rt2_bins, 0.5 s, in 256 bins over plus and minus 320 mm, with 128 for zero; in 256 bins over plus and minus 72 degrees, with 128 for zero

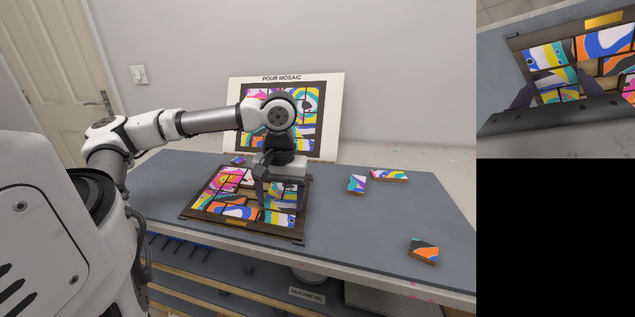R 600 -113 42, 0 0 -100, 0 100 0, 80. Base. Camera 194 -193 389, 81 35 -47, 35 -93 -9

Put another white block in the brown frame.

0 128 128 127 128 128 128 43 128 128 128
